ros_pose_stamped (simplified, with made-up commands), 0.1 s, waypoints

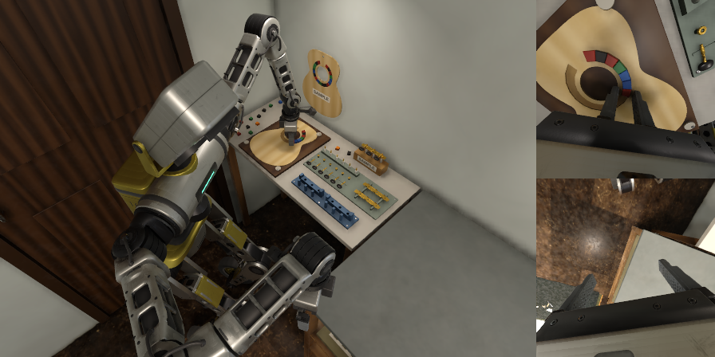R 428 -183 221, 0 0 -100, 0 100 0, 110. L 188 507 20, 0 0 -100, 22 -97 0, 25. Base. Camera 476 -446 950, -26 60 -76, 95 31 -8
right_pose: {position: {x: 0.4284, y: -0.1826, z: 0.2212}, orientation: {x: 0.000, y: -1.000, z: 0.000, w: 0.000}}
right_gripper: {position: 0.1100}
left_pose: {position: {x: 0.1876, y: 0.5070, z: 0.0200}, orientation: {x: 0.994, y: 0.113, z: -0.002, w: 0.001}}
left_gripper: {position: 0.0249}
base: {forward: 0.0000, left: 0.0000, turn_left: 0.000}

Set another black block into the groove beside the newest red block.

right_pose: {position: {x: 0.4283, y: -0.1827, z: 0.2211}, orientation: {x: 0.000, y: -1.000, z: 0.000, w: 0.000}}
left_pose: {position: {x: 0.1837, y: 0.5078, z: 0.0351}, orientation: {x: 0.994, y: 0.113, z: -0.002, w: 0.002}}
base: {forward: -0.0001, left: 0.0000, turn_left: 0.000}
